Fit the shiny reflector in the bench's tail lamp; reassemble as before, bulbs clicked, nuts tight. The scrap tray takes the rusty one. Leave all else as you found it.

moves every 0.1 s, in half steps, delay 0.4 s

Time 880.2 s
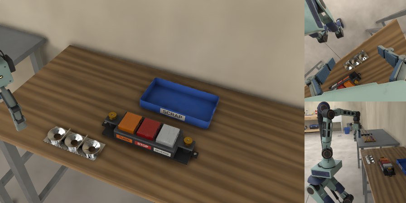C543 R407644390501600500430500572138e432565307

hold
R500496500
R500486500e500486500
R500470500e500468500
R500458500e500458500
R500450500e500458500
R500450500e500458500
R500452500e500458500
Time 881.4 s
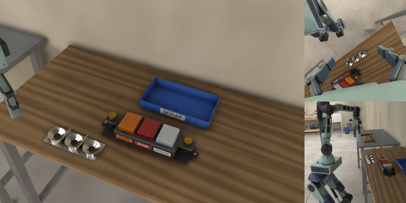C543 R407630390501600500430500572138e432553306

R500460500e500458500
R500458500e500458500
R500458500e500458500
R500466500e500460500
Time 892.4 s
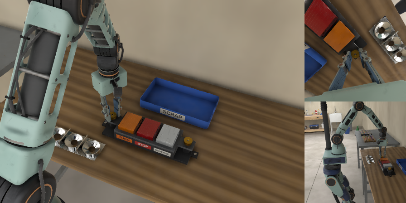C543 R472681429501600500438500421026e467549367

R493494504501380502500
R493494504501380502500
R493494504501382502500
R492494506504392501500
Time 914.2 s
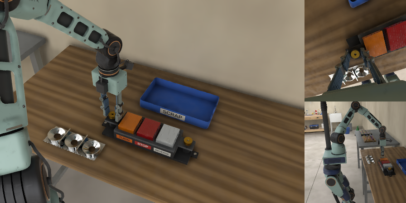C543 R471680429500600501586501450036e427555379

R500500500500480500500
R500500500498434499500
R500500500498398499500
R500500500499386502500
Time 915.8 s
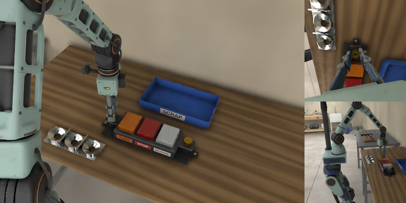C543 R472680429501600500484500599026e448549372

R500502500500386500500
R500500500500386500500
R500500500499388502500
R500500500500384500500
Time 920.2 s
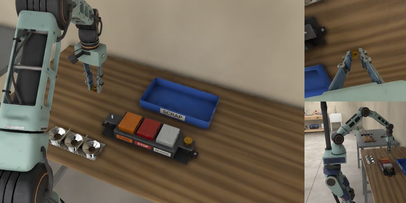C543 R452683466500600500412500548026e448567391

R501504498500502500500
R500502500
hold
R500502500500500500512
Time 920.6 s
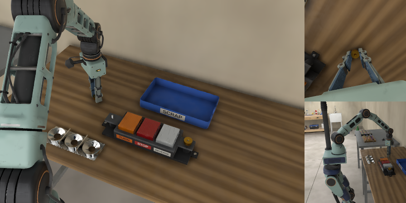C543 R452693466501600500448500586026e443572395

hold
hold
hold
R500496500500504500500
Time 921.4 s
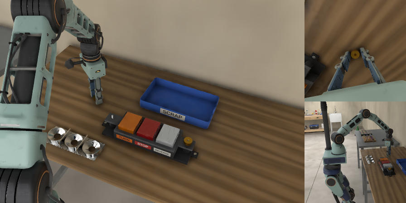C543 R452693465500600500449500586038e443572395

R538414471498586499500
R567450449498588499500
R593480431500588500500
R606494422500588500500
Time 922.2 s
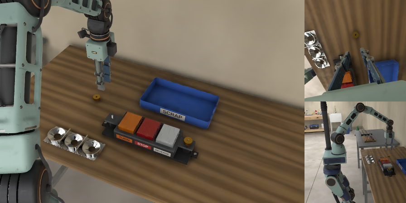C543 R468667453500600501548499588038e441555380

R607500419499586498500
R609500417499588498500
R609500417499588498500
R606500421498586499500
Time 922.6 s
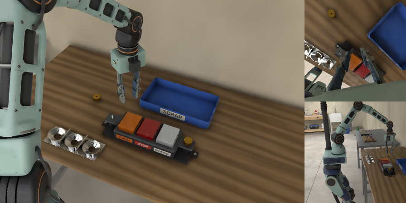C543 R488667438500600500588500547038e446552377

R607502419500588500500
R601508423501586498500
R581534438499586498500
R551558461498578499500
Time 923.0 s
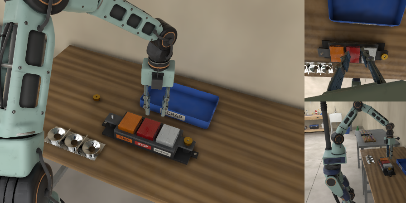C543 R512667420500600500599500483038e452552376

R525562478498554499500
R509550492499528498500
R500528500
R498510501501502498500
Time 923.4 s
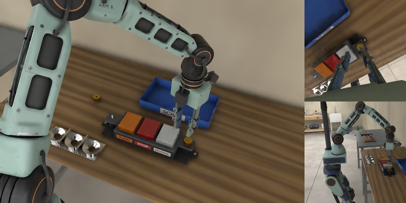C543 R534672403499600500562501421038e463560382

hold
hold
R499498504
R498500506500500500462
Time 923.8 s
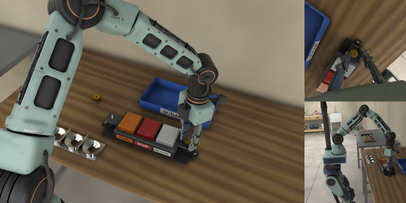C543 R536680402500600500545500411038e465564385

hold
R499500502
hold
hold
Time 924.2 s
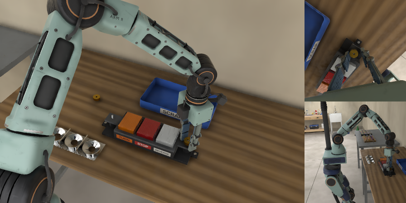C543 R536680402500600500545500411038e465563385

hold
R501498498500492500500
R501500498500450500500
R501500498499404502500
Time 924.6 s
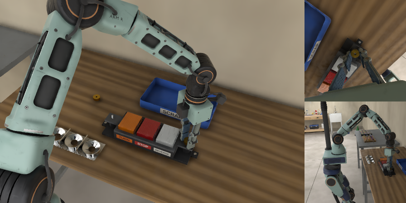C543 R536681403500600500545500411026e465564385

R500500500499384502500
R500500500499380502500
R500500500501382502500
R500500500501382502500
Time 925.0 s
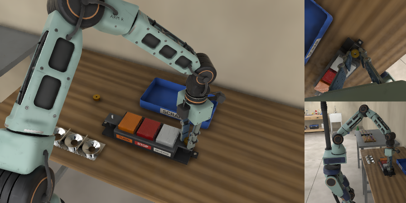C543 R536681402500600500566500425026e467562382

R498500501501382502500
R498500501501380502500
R496500501501380502500
R496500501499382502500
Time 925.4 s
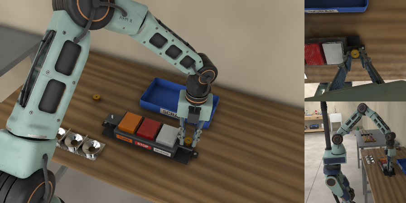C543 R536681402501600500600499504026e472558375

R496500501499380502500
R494500498499380502500
R494500498499378504500
R494500498499380504500
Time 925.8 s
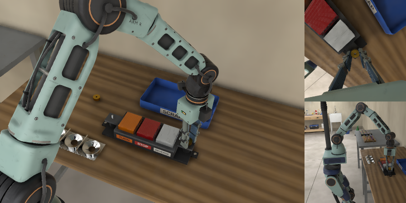C543 R537681402501600500560499580026e478555369

R493500496499382502500
R493500496499382502500
R493500496499380502500
R495500494499378502500
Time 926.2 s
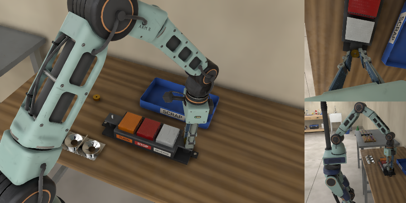C543 R537681402501600500485500599026e482554364

R495500494498380501500
R495500494498380501500
R498498493500382500500
R498498493500382500500
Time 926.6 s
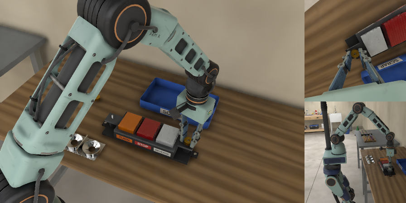C543 R537681402501600501414500551026e487554358

R498498493500382500500
R500498494500382500500
R500498494500382500500
R501498496501380498500
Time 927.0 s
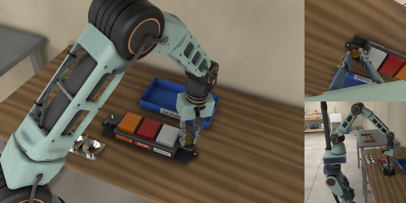C543 R536681402500600500411501454026e494555350

R501498496501380498500
R501498496502384501500
R501498496502398501500
R502498499502418501500
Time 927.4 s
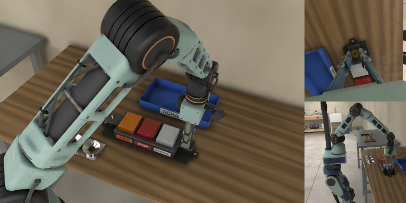C543 R536681402500600500480500402026e499557344

R501498498502452501500
R501498498502482501500
hold
hold
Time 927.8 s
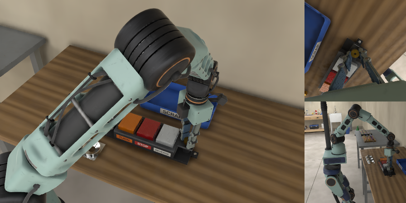C543 R536681401500600499556499417026e504559339

R500498500500502500512
hold
hold
hold
hold
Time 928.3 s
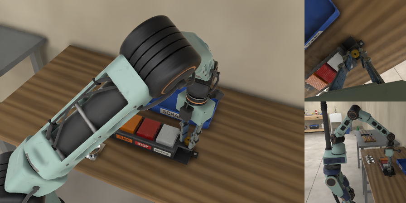C543 R536681401500600500567500426026e504560338

R500496500
R500500500500508500500
R500502500500548500500
R498502499500592500500
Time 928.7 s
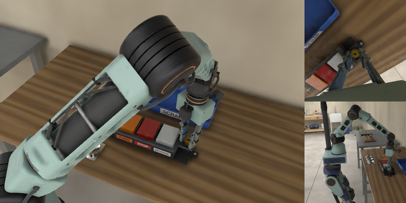C543 R536681401500600500567500426034e504560338

R498500501499614502500
R500498500499618502500
R502500501498620501500
R500500500498618499500e478492525
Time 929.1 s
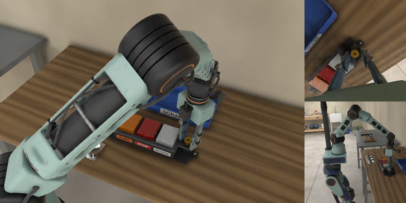C543 R536681401500600500546500411038e502558340

R499500502498622499500
R498500499500620500500
R500500500500618500500
R500500500499620502500
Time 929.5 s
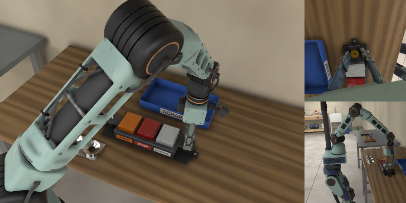C543 R536681401500600500461500408038e497556346

R502500501499620502500
R500500500498620501500
R500500500498620499500
R500500500498618499500
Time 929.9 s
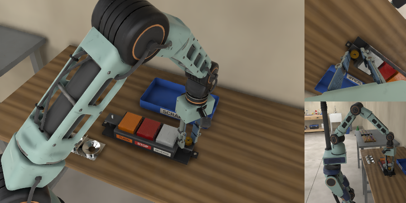C543 R536681402500600500404500473038e491554352

R498500499500620500500
R500500500500618500500
R500500500498620499500
R500502500498620499500
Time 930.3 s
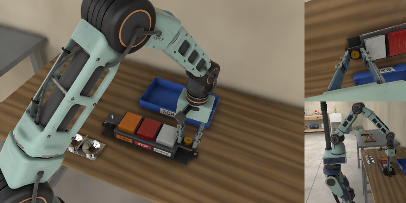C543 R536681402500600500412500548038e488554357

R500502500500618500500
R501500498500620500500
R500500500500620500500
R499500502498620499500
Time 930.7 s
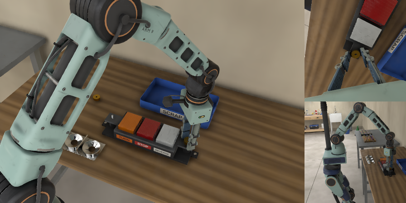C543 R536680402500600500483500599038e482554363

R500500500498618499500
R500500500500618500500
R499500498500620500500
R500500500499618498500
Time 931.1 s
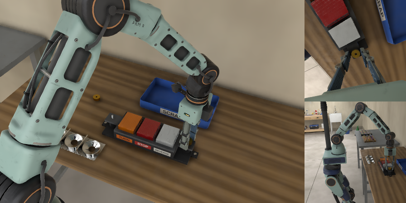C543 R536680402500600500575500566038e475556372

R500500500498620499500
R500500500500616500500e480516525
R500500500501604498500
R500500500499582498500
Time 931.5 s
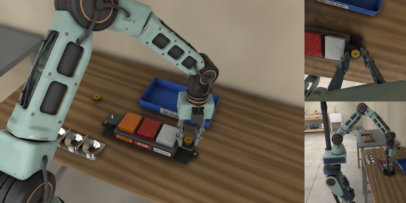C543 R536680402500600500599500484038e470559378

R500502500498548499500
hold
R501500498
hold
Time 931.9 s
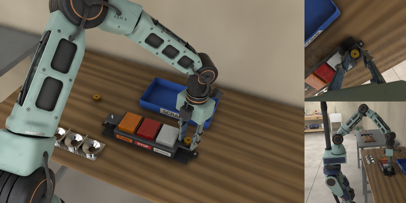C543 R536680402500600500557500418038e465563384

hold
hold
R499500502
R499500502500500500462
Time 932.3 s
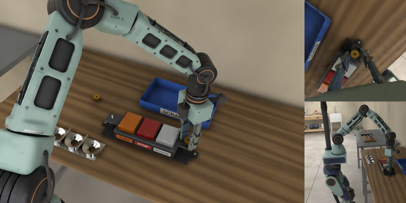C543 R536680402500600500545500411038e465563384

hold
hold
hold
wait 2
R500500500500492500500
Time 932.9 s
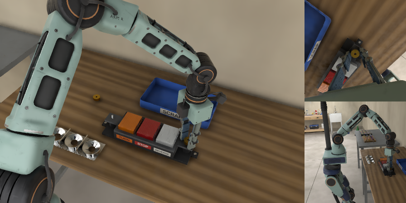C543 R536680403500600500545500411028e465564384

R500500500500450500500
R500500500502406501500
R500500500501386502500
R499500502501380502500
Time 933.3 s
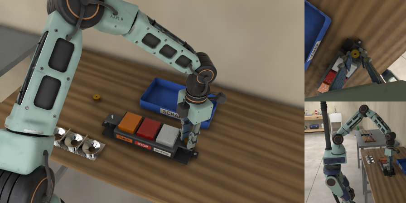C543 R536680403500600500546500411026e465563384

R499500502501380502500
R499500502501378502500
R499500502501380502500
R498500501501382502500
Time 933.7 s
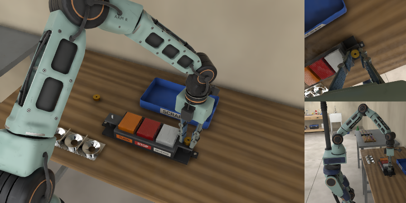C543 R536680402501600500591499459026e470559378

R498500501501380502500
R498500501499380502500
R496500501499382502500
R496500501499380502500
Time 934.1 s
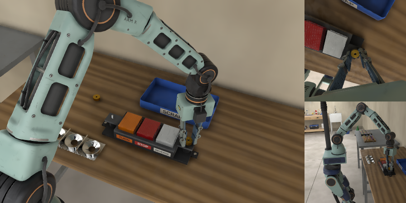C543 R536680402501600500593499537026e474557373

R496500501499378504500
R496500501499378504500
R494500498499380502500
R494500498499382502500
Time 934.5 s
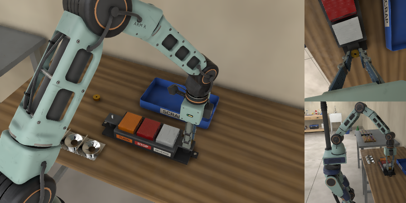C543 R537680402501600500520499598026e480554365

R494500498499382502500
R497500497499380502500
R497500497499378502500
R497500497500380500500
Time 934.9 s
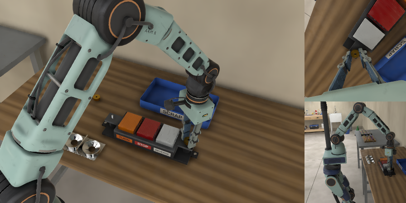C543 R537680402501600500436500576026e486554359

R497500497500380500500
R499500498500380500500
R499500498500380500500
R499500498502382501500
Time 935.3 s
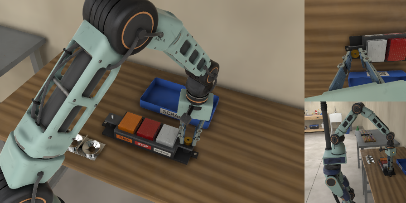C543 R537680402500600500400500498026e491554353

R501500498502382501500
R501500498502382501500
R501500498502380499500
R502500499502384499500
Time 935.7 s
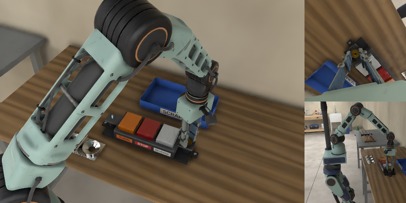C543 R536681402500600500440500420026e496556347

R502498499502398499500
R502498501502418499500
R502498501502452501500
hold
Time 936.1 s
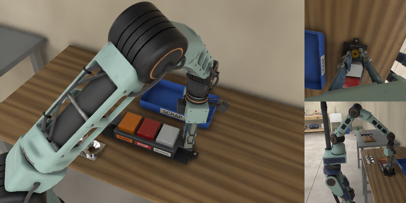C543 R536681402500600499524499403026e502558341

hold
hold
R502498501502502501512
hold
